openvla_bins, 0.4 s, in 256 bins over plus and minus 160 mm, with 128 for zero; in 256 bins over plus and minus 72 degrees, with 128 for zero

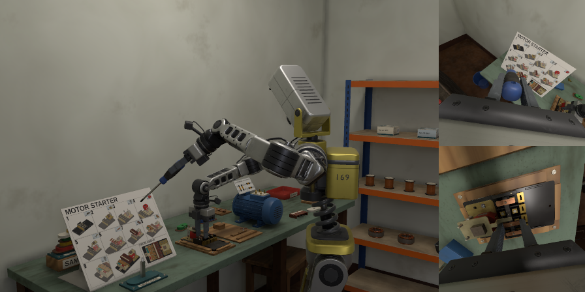R -74 379 2015, 1 99 15, 75 9 -65, 33. L -147 74 1536, -77 59 23, 18 -14 97, 32. Base. Camera 717, 0 -99 -14

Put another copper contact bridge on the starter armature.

128 128 128 128 128 128 99 128 128 128 128 128 128 53 128 128 128
